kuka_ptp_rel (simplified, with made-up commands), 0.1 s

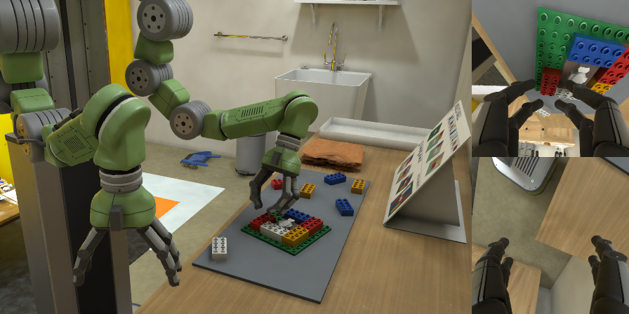R joints 14 -33 88 60 115 154 66, 430 -282 927, 0 0 -100, 82 57 0, 126, tips 18 -74 147, 18 74 147, -18 74 147, -18 -74 147. L joints 11 -21 59 70 145 151 -62, 437 155 864, -5 -44 -90, 100 0 -5, 44, tips 19 30 146, 18 -30 146, -18 -19 146, -18 15 146. Torso joints 705. Base. Camera 880 -659 1333, -52 78 -35, 83 56 2

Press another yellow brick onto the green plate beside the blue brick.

L: PTP_REL {A1 0.74, A2 0.91, A3 -0.07, A4 -0.24, A5 -2.86, A6 0.90, A7 4.73}
L: GRIP(48.0)
L: SET_thumb({thumb_x -0.2, thumb_y -2.0, thumb_z 1.0})
L: SET_index({index_x 0.0, index_y 0.8, index_z 1.1})
L: SET_ring({ring_x 0.0, ring_y 0.1, ring_z 1.1})
